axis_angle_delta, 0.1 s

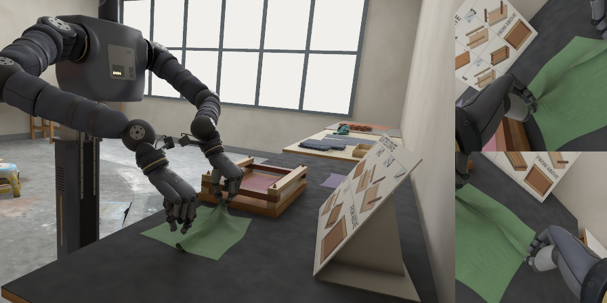R 614 -309 846, -1 0 -100, 99 13 -1, 1, tips 15 35 124, 16 59 125, 7 44 71, -10 40 63, -21 39 56. L 610 -93 844, -1 0 -100, -99 11 1, 0, tips 15 -37 123, 18 -53 123, 7 -45 62, -10 -43 56, -22 -42 51. Base. Camera 1021 -884 1160, -45 87 -19, 88 47 8

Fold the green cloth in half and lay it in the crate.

right position: 0.0 -0.1 -0.2; gripper: 2.2; thumb: 0.0 -1.5 0.0; index: -0.1 1.4 0.0; middle: 0.0 -0.1 0.3; ring: 0.0 0.0 0.2; little: 0.0 0.0 0.2
left position: -0.1 0.0 -0.6; thumb: 0.2 -1.3 -0.5; index: 0.1 1.0 -0.4; middle: 0.0 0.1 0.1; ring: 0.0 0.0 0.0; little: 0.0 0.0 0.0
